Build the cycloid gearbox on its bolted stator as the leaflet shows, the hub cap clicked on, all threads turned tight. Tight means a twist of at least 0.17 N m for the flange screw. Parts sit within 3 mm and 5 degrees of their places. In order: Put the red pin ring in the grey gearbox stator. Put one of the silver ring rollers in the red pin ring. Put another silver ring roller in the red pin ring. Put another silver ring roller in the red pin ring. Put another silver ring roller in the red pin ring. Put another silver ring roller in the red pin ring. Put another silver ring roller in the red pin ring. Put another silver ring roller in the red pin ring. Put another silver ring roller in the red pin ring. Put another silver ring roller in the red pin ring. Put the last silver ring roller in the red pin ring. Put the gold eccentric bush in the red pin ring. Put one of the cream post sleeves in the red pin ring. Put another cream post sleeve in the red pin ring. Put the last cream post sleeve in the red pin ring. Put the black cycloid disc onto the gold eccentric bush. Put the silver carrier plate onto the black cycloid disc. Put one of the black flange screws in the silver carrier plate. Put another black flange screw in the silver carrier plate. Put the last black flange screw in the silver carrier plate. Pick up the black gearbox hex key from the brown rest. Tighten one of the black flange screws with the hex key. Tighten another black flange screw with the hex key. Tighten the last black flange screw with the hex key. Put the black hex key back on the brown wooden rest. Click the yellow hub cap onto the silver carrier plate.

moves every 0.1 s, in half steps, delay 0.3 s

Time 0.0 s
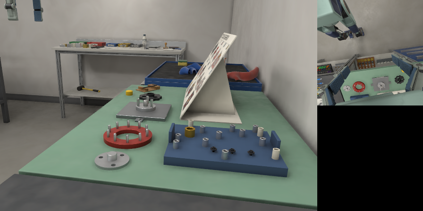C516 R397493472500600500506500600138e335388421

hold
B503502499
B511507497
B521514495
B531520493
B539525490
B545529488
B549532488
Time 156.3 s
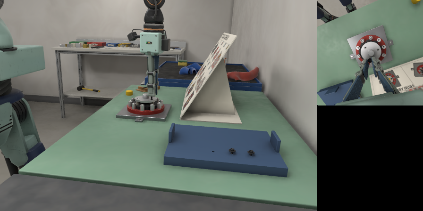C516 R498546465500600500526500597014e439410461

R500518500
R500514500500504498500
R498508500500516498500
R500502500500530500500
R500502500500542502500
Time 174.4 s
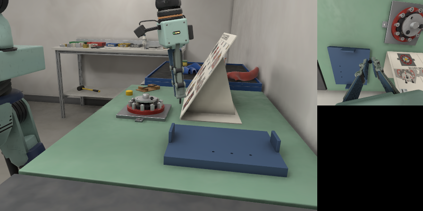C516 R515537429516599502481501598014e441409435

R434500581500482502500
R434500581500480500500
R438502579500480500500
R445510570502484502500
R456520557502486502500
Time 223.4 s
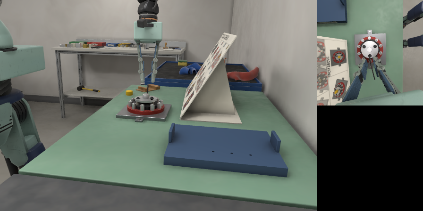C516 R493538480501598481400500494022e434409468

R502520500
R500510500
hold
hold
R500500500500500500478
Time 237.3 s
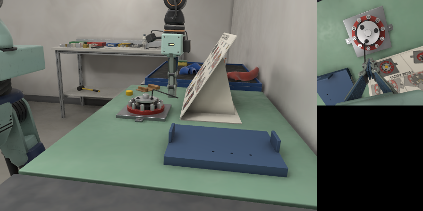C516 R513546458500600500521500598000e447419466

hold
R480500480
R456500460
R425498459
R403498476
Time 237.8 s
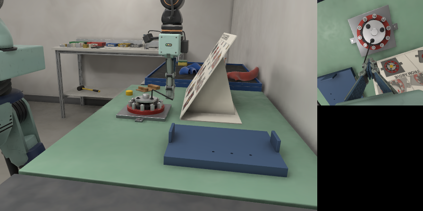C516 R512546455501600500521500598000e446418464

R395500513e446458508
R401500550
R428500584
R460500605
R507500612
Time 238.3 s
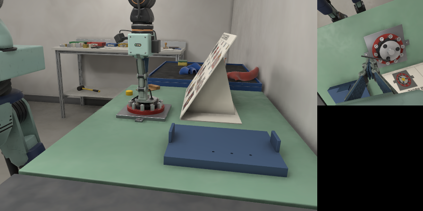C516 R488546451501600500521499598000e436408460

R549502604
R584502574
R607502539
R612500493
R604500451
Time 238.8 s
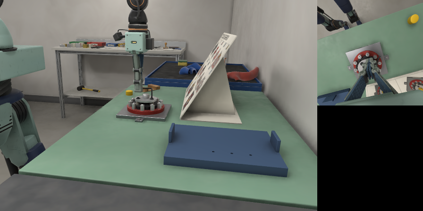C516 R488546478500600499521501598000e430408474

R576500414e548528461
R541500391
R492500386
R451498396
R416498426
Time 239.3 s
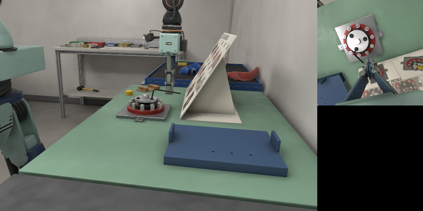C516 R513546468499600500521501598000e444420472

R393498461
R388500507
R396500549
R426500586
R461500607
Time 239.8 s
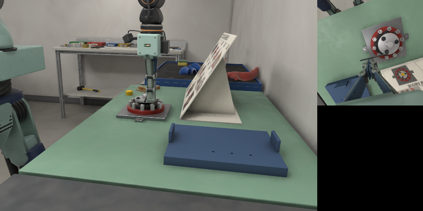C516 R494546448501600500522499598000e440410460

R507502612
R547502602e512534563
R578502574
R595500543
R588500513
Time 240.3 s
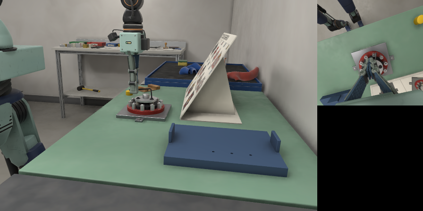C516 R483546473501600500521500598000e429406470

R564498493502500500522
R524480496
R488462503502496498500
R478454498500476502500
R487462487501456506500
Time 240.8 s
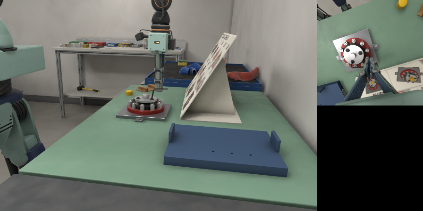C516 R504546480499600500521501598006e439417477

R496480478501442510500
R498496476499436510500
R498502476497434510500
R498502476497434510500
R499502474495434511500e512508495
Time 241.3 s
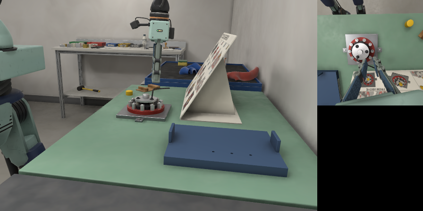C516 R500537478495600499485500599022e436411472

R500502476493436509500
R498502480495440507500
R498500482494448505500
R500500484494462503500
R501500492496478502500
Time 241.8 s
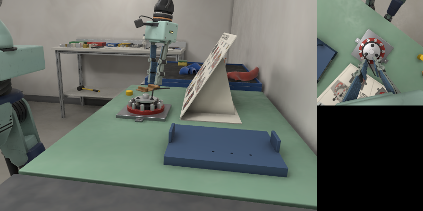C516 R500537472489599490434500575022e439413468

R500502496498490502500
R500504498
hold
hold
hold
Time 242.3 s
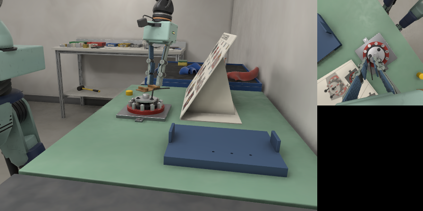C516 R499537468490598484414500552022e440413468

R502504500500510500500
R502508500500520500500
R502514500500518500500
R502520500500514500500
R500522500
R500520500
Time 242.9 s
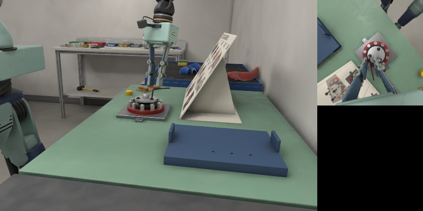C516 R500539468489598484418500558022e441414468

hold
R500502500
R500500500500500500478
hold
hold
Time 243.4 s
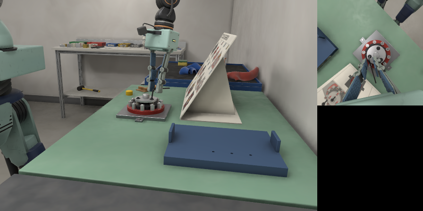C516 R500543468488598485422500563022e443417469

hold
hold
hold
hold
hold
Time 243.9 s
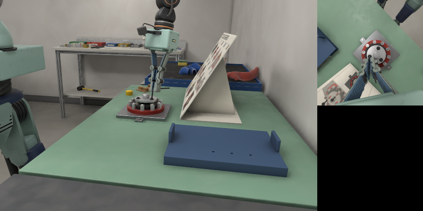C516 R500543468488598485422500563003e443417469

R500500496505524493500
R501500492511548489500
R501500490513556487500
R499500490509556487500
R497500490505556485500
R497500492503556488500
R499500492501556494500e488496517
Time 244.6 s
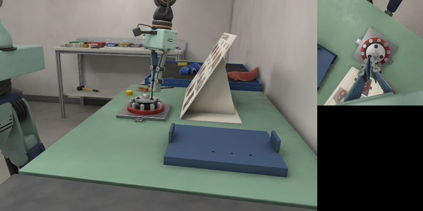C516 R500543467492600495443499582003e442414465

R501500494500554500500
R499500494498556500500
R499500494498556500500
R499500494498556500500
R497500494498556500500
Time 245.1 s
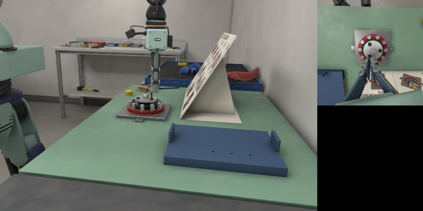C516 R500543465500600501493499600003e438411466

R497500494500556498500
R497500494500554498500
R498500496498534498500
R500500496498514500500
R500500498
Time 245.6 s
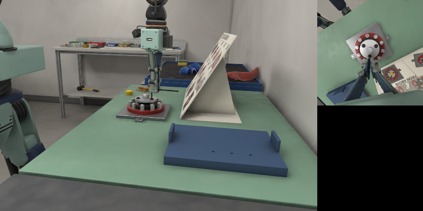C516 R499543464500600500544500590003e437412471

R500500498500502498500
hold
hold
R498500496500516498500
R498500496500526498500
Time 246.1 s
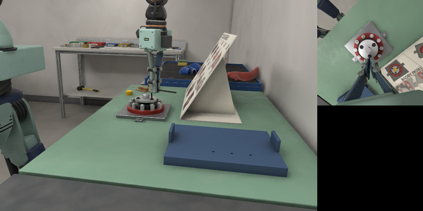C516 R499543463499600500557500582003e437412472

R498500496500520500500
hold
hold
R500500500500484498500
R500500500500468498514
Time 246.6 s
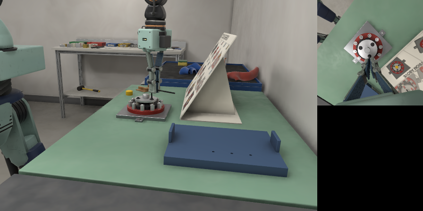C516 R499543463500600500566500575004e436413473

R500500500500474500500
hold
hold
R500496500
R500476498
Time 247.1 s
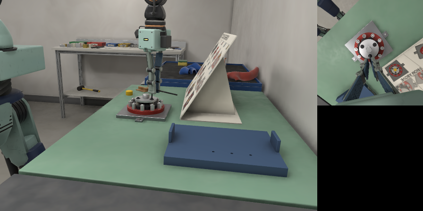C516 R499543463500600500554500584017e437412471

R500458496506500495500
R501468486519500488500
R501488474534500480500
R503498466542500476500e497470390
R503500466542500474500
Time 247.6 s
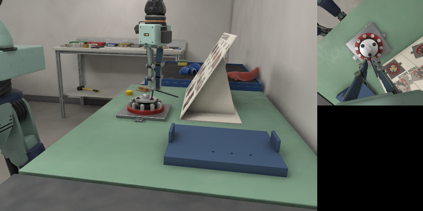C516 R499538463501600502554498584020e434409469

R503502468541500472500
R503502468544500473500
R503502472544500473500
R504506479542500474500
R503510490540500476500e532548416
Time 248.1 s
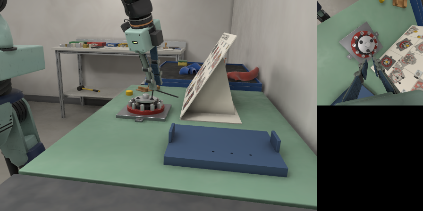C516 R500537455523591536549458576020e433403441

R504512496538500476500
R504514500536500476500
R502514502536502476500
R502514502536502478500
R500514502534500478500
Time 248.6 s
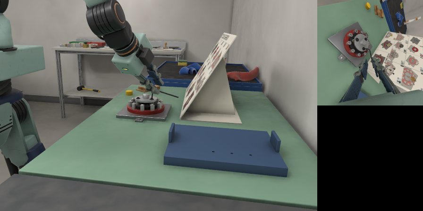C516 R500539450540567563536426556020e440413416

R500514502534500478500
R500516502534500478500
R502514502532500479500
R502514502530500481500
R500510500523500486500
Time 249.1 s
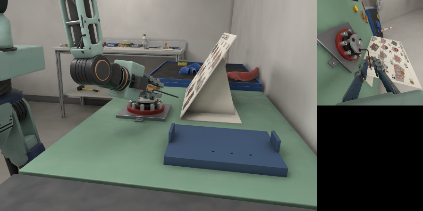C516 R501543450551529581516404525020e448436395

R498506498515502490500
R500504502
R502504502502500500500
hold
hold
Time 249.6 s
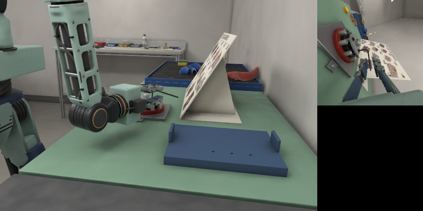C516 R501546450553502584501400502020e450459385

hold
R505500510500498500500
R512500519500494500500
R514502523500492500500
R514502521500492500500
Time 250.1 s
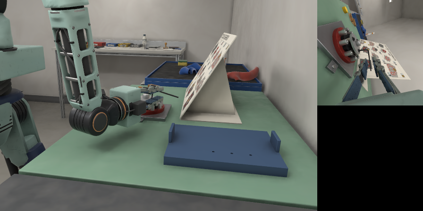C516 R501547451554500584500400500020e450460385

R512500517500494500500
R509500513500494500500
R505502508
hold
hold
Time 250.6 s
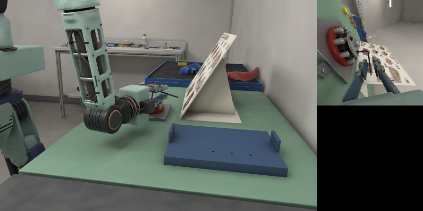C516 R505547456548500588500400500020e453461388

R500500500498500500489
hold
R500500500500500500500
hold
R500498500
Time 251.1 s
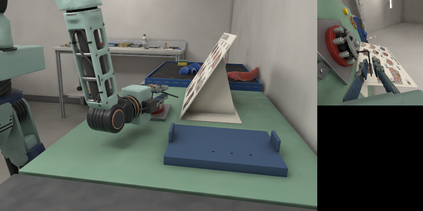C516 R506547457547500588500400500013e454461389

R500496500
R500496500
hold
hold
R500500500500500500492
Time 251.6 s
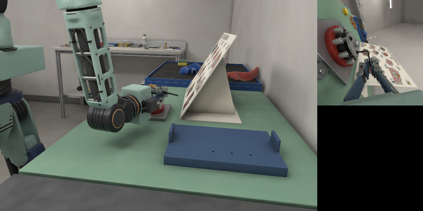C516 R505546457547500588500400500008e454461389

hold
hold
hold
hold
hold
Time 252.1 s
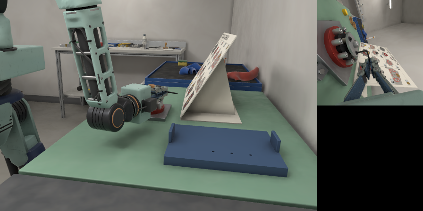C516 R505546457547500588500400500004e454461389

R502486498
R500470502498500500500
R499468514490490503500
R495480531481480508500
R493492545471470511500e517428571
R490500555465464512500
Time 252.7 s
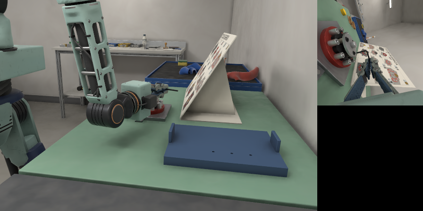C516 R505543457547501588500400501003e453457389

R492504559461460510500
R492506559461458508500
R492506557460458506500
R492504557460456502500
R492504555463454496500
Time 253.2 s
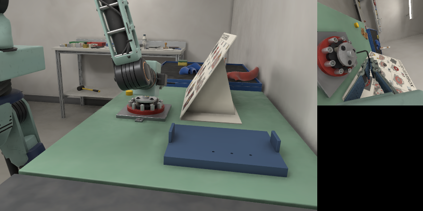C516 R503540469519529594505404529003e457439408

R492504555465452494500
R492504555467450491500
R491504553469448489500
R493504551470448485500
R493504551474446483500
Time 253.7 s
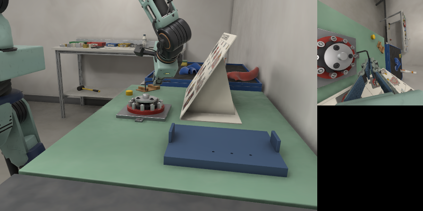C516 R501542485481561577485421559003e459431434

R493502553478444482500e493510587
R495502551480442482500e488512584
R495504549484440480500e486510576
R495504547488440479500
R495502545492440479500
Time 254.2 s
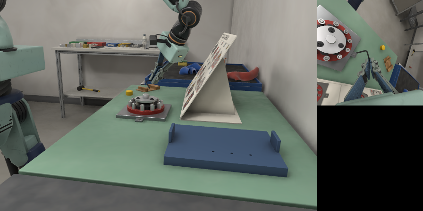C516 R499543500461582542443443559003e458432458

R495502545494438481500
R497502545496436480500
R496502543498436482500
R496502541500434484500
R496502541503434486500
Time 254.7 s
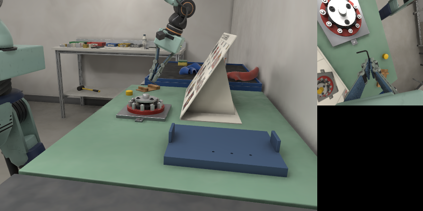C516 R498543511462592511412461525003e454435476

R496502539505434487500
R498500538505432489500
R498500536505434491500e478496524
R496502537505432493500
R498500534507432493500
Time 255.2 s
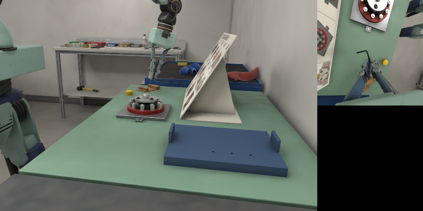C516 R497544524478597490411476460003e448435486

R497500534508432495500
R497500534508432497500
R498502536508432497500
R498502536510432497500
R496500537510432499500
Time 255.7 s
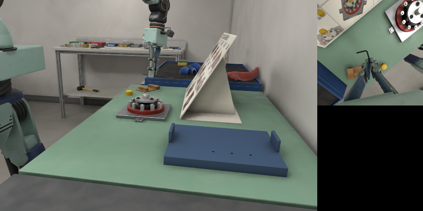C516 R496544533492599486448484416003e444434490

R496500535508434501500
R498502536508434501500
R498506536508432503500
R496514535508432503500
R497536528508444503500
